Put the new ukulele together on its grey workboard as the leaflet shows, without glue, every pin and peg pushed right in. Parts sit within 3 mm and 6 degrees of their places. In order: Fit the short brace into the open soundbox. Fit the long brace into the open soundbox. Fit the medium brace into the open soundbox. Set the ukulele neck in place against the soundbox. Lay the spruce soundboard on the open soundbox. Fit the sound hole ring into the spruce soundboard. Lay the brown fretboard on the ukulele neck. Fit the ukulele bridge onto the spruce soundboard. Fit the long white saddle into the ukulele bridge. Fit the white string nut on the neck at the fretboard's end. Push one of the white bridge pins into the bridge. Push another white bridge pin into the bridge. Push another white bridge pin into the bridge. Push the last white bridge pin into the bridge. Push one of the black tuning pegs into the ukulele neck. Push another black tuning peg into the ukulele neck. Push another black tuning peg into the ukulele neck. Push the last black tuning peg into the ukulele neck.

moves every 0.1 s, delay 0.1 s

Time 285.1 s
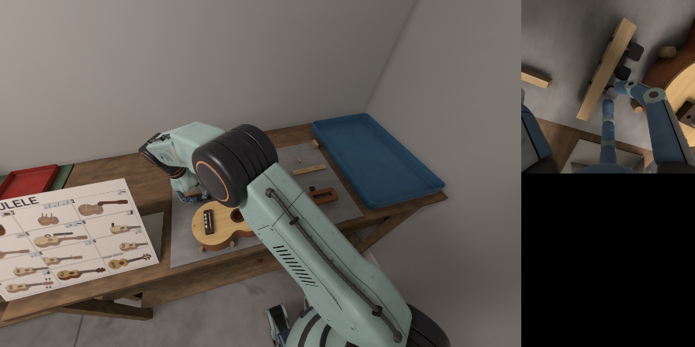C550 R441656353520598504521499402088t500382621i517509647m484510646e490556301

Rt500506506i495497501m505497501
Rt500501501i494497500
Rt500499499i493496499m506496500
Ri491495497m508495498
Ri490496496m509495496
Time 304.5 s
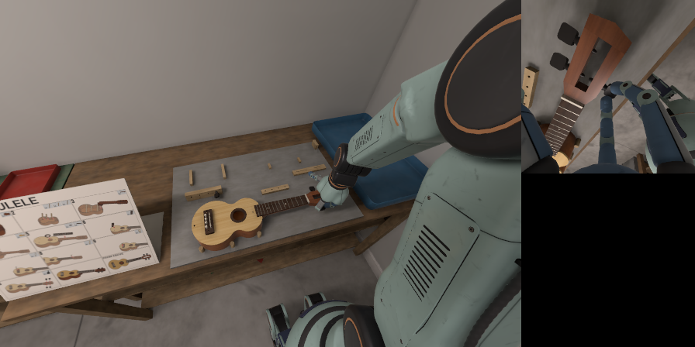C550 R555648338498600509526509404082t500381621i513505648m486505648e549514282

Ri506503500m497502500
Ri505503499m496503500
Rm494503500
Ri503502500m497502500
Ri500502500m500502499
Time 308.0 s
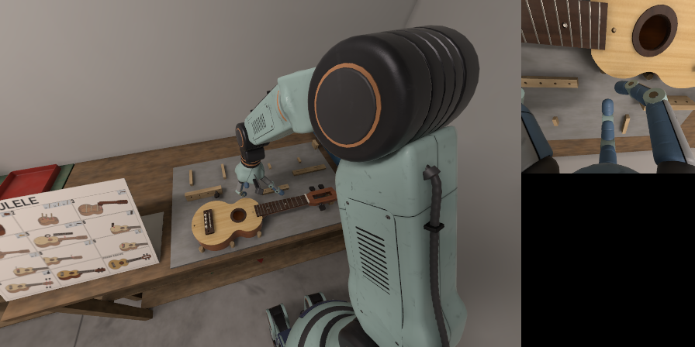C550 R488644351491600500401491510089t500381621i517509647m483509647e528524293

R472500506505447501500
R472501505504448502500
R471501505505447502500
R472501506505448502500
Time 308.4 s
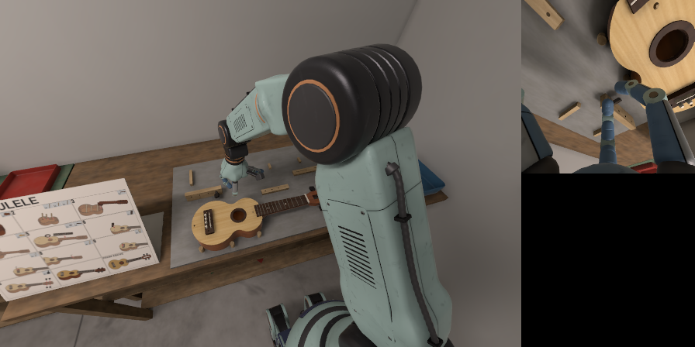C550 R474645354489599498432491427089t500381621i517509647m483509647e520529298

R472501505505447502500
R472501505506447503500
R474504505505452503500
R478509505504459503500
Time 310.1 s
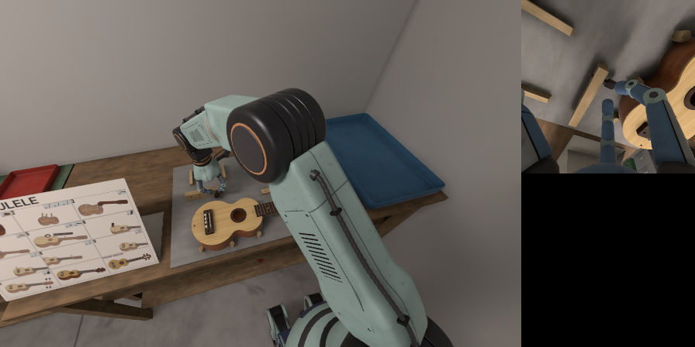C550 R457649357515599502524498403089t500381621i517509647m483509647e500545302

R494493499506502478500
R495494498506502480500
R496495498505502482500
R498497499503501487500
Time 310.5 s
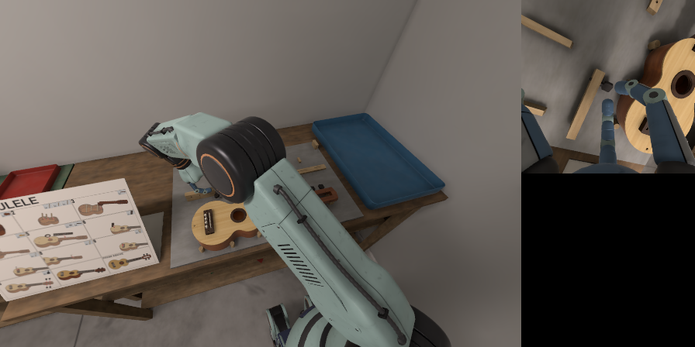C550 R455645356545589509520500402089t500381621i517509647m483509647e489556301

R499499499502501492500
R500499500
hold
hold
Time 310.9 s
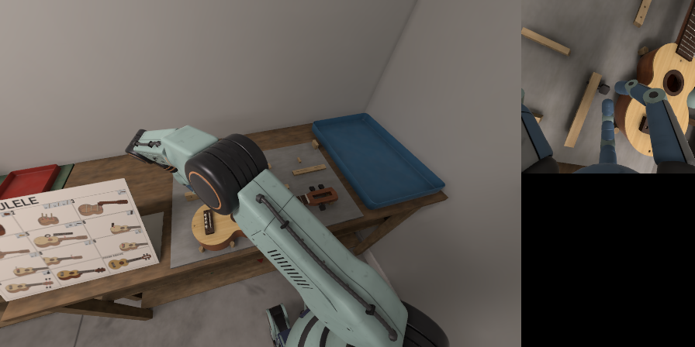C550 R455644356553584510519500402089t500381621i517509647m483509647e487560301

hold
R500510500
R500519500500499499500
R500523501
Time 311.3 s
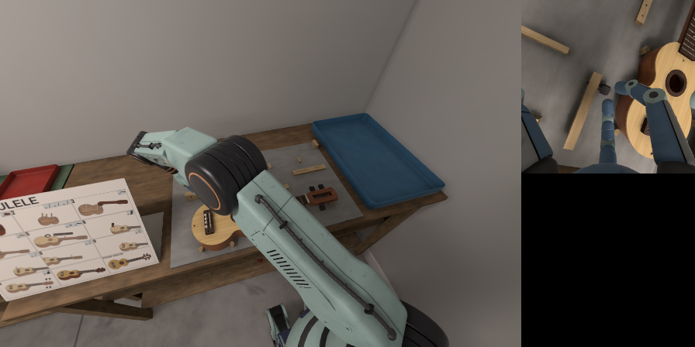C550 R455647356554584510519500402089t500381621i517509647m483509647e486561301

R500524501500500500500
R500520500
R500514500
R500507500
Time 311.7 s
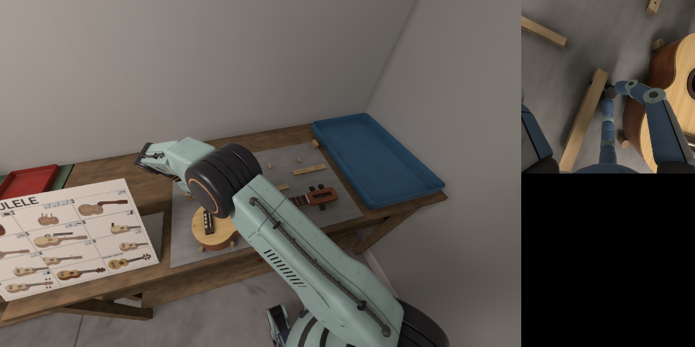C550 R455657356554583510519500402089t500381621i517509647m483509647e484567302

hold
hold
Rt500504504i495497500m506497500
Rt500500501i493496499m507497499
Rt500499499m507496499
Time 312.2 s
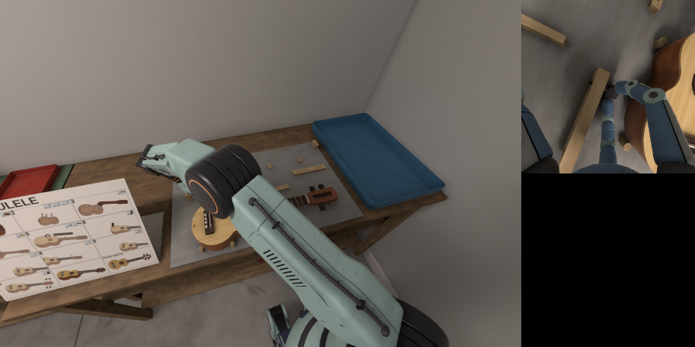C550 R455657356554583511519500402087t500383622i516509647m484508647e484567302

Ri492497498m508496497
Rt500499499i491497498m509496497
Rm508497497
Rm507498498
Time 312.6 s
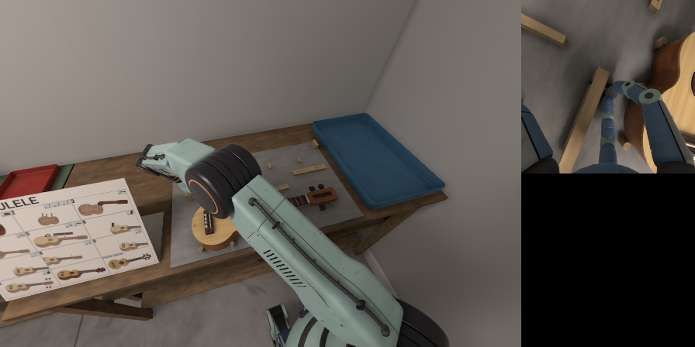C550 R455657356554583510519500402083t500382621i515507648m488506647e484567303

Ri490498496
hold
hold
R501500501
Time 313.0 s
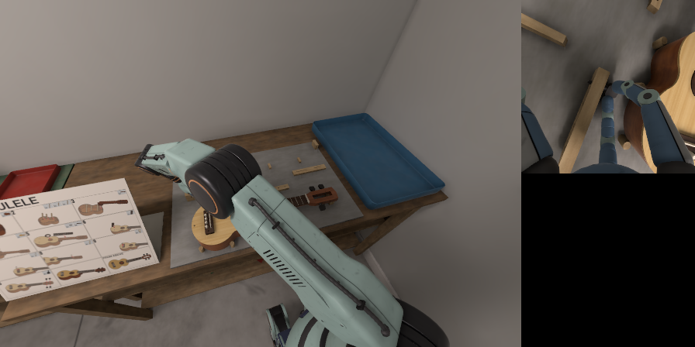C550 R455657356554583510519500402082t500382622i514507649m488506648e484567303

R501498501
hold
R501500499
R501500496499500500500
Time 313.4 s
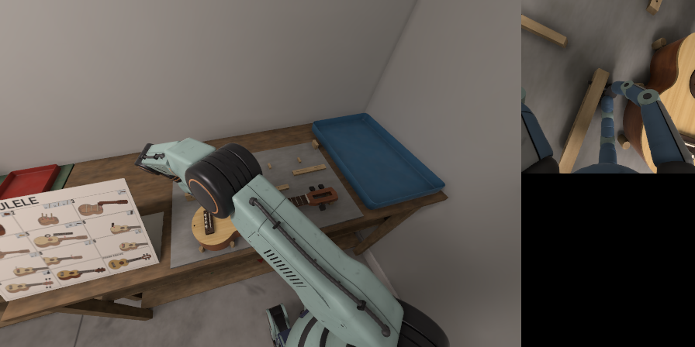C550 R455657356554583510519500402082t500383622i513506649m487506648e485566302

R502500492498500500500
R502500490497500499500
R502500489497500499500
R502501490
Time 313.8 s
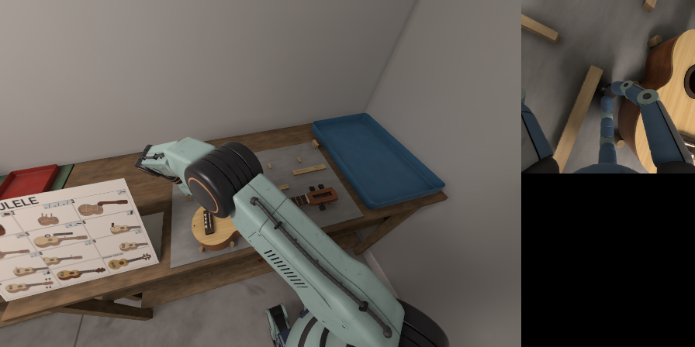C550 R456656353555583508519497402081t500383622i513506648m487505648e485564301

R502500492498500500500
R501500495
R501499498
R500492500
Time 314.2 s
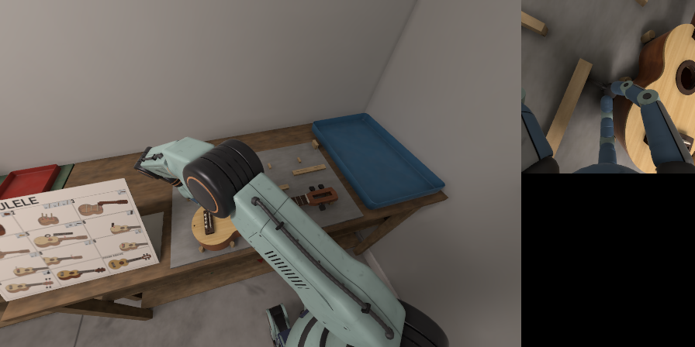C550 R457657350555583506519495402081t500383622i513506648m487505648e485563301

R500483500
R500476500
R501471499501501500500
R506470499505508501500
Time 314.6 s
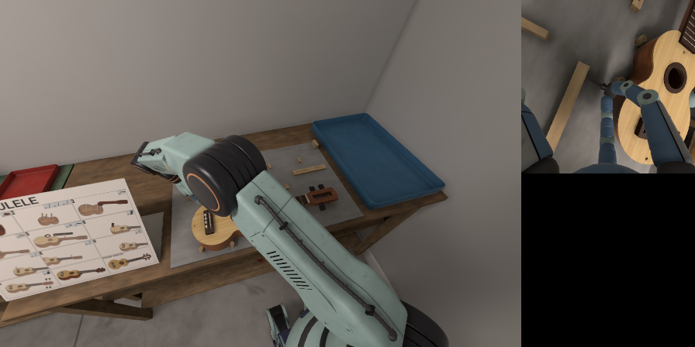C550 R457648350555584506519495402081t500383622i513506648m487505648e487557299

R513471498510517503500
R521482497517528505500
R528494496523538507500
R531500495525543508500
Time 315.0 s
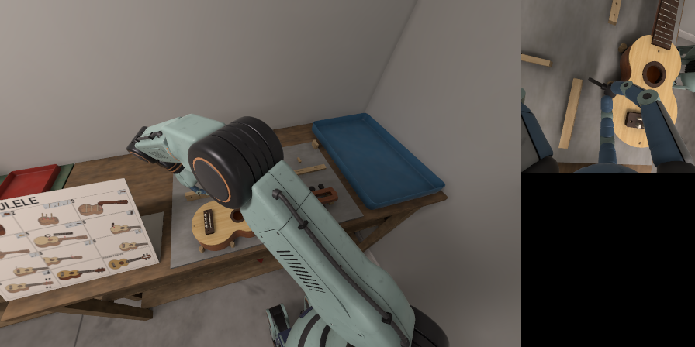C550 R463639349552585506487515402081t500383622i513506648m487505648e496545297

R531500495525544508500
R531499496524545508500
R532499496523545508500
R531500495522546508500
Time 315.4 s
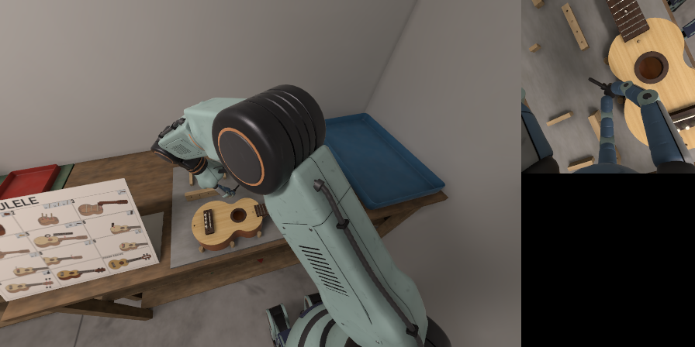C550 R475639347546588507434539436081t500383622i513506648m487505648e504536295

R530500495521546509500
R531500496520545509500
R531500496520546508500
R531499495519547508500
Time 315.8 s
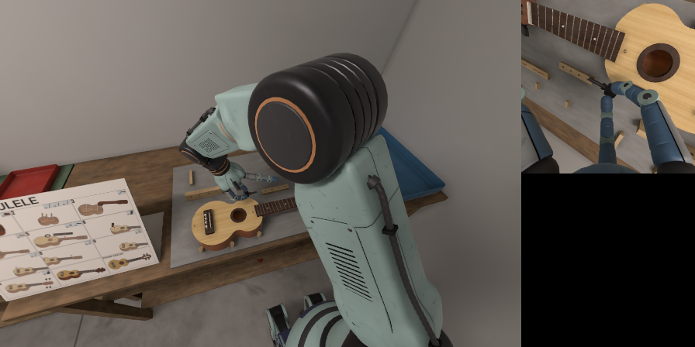C550 R491639344538592507408537516081t500383622i513506648m487505648e517526291

R531499495518547509500
R531500496517547509500
R531500495516548509500
R531500495515547509500
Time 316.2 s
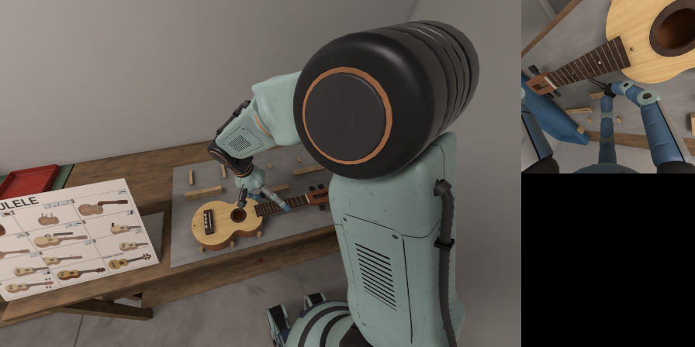C550 R504639342531595508442512581081t500383622i513506648m487505648e527520286

R531500496514548509500
R531500496513548509500
R531500495512548509500
R531499495512549509500
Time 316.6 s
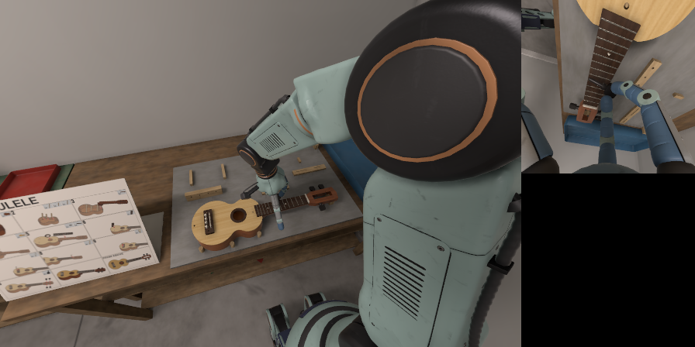C550 R518639340524597508511489599081t500383622i513506648m487505648e535515281

R531499495511549509500
R531500495510549509500
R531500496509549509500
R531500496508549509500
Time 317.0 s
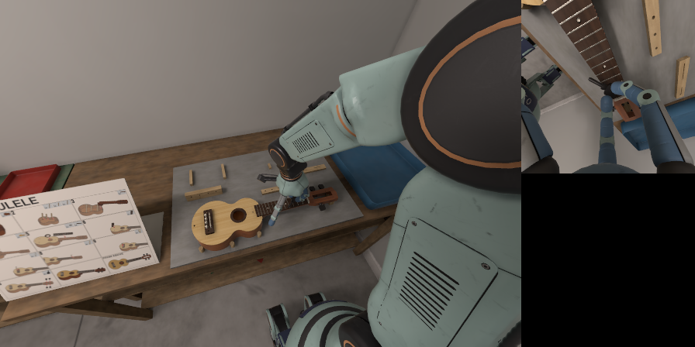C550 R531639338516598509577481561081t500383622i513506648m487505648e541512276

R531500495506549509500
R531500495506550509500
R530500496505548509500
R530500495504549509500
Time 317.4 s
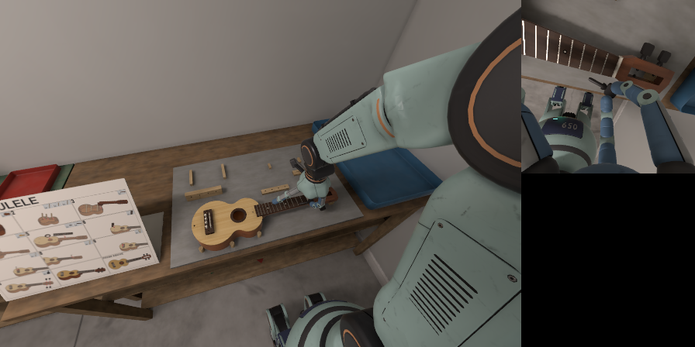C550 R545639336509599509599492488081t500383622i513506648m487505648e546511272

R531500495503549509500
R531500496502549509500
R530501496502547508500
R527510496501543507500
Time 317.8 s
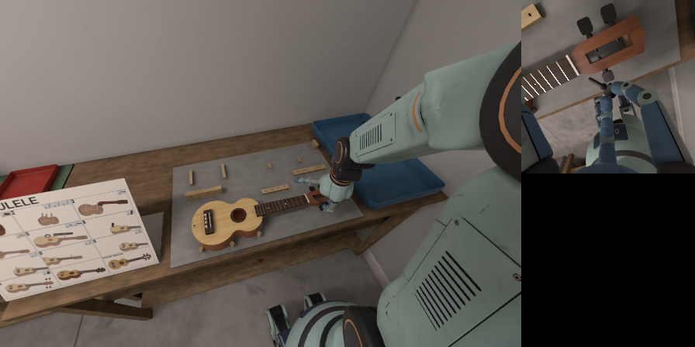C550 R558639334501600510564507423081t500383622i513506648m487505648e549510271

R521518497500535506500
R512521498499520504500
R505518500500507501500
R501510500
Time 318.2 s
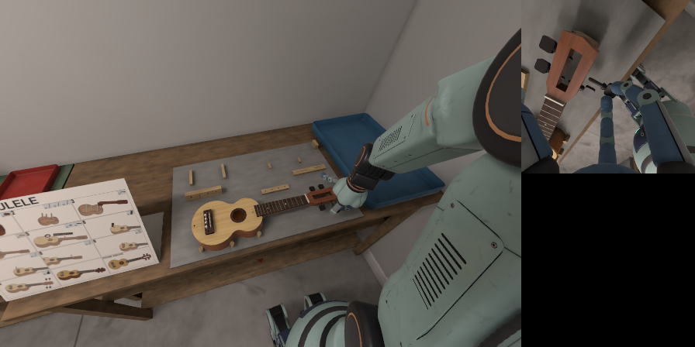C550 R566645333498600510526510404081t500383622i513506648m487505648e551512276

hold
hold
R500500500
hold
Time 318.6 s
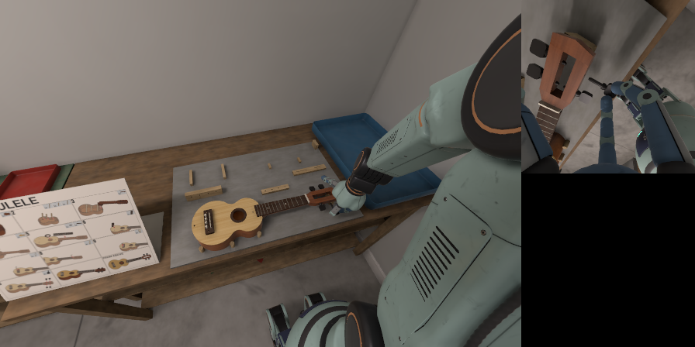C550 R566648333498599510525510404081t500383622i513506648m487505648e552513279

R500501503499500499500
R500501505498500498500
R499501506
R499500506
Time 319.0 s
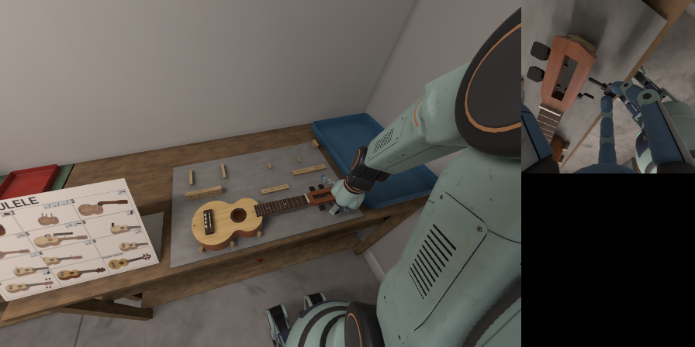C550 R566648334500600508525508403081t500383622i513506648m487505648e552514281

R498500509
R497500511
R497500511
R497500510
